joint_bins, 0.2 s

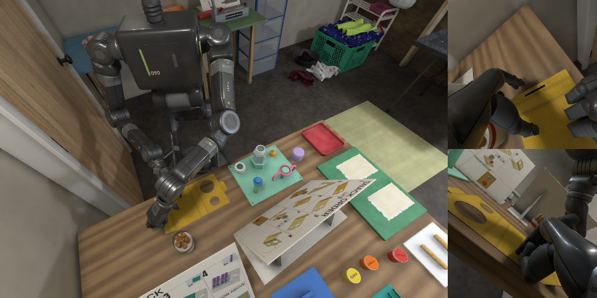R joints 6 17 -42 97 -15 -21 30, 451 4 10, 52 26 -81, 67 46 58, 0, tips 21 44 80, 17 47 124, 6 43 75, -10 40 67, -22 38 60. L joints 56 2 -55 54 54 -67 -24, 549 -32 50, -8 15 -98, -47 86 17, 83, tips 15 2 125, 23 -95 127, 6 -97 125, -10 -40 66, -21 -39 60. Torso joints 360. Base. Camera 811 208 830, -58 0 -81, 6 100 -4

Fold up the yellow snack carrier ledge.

128 128 128 128 128 128 128 0 128 128 128 128 128 128 128 128 128 128 128 128 128 128 128 127 127 128 126 128 132 126 215 128 126 128 128 124 128 128 130 128 128 128 128 128 128 128 128 128 128 128
